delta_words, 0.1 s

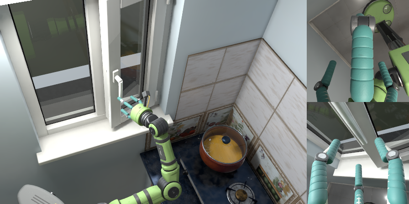R -40 1179 927, -63 27 73, 75 -6 66, 70. L -628 1255 618, 0 100 0, 92 0 38, 102. Camera 2694, 6 78 62, 100 -7 0

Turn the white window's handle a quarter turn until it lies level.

R left 17 down 1 away 25 tipnear 1 cw 3 tipleft 2 L right 0
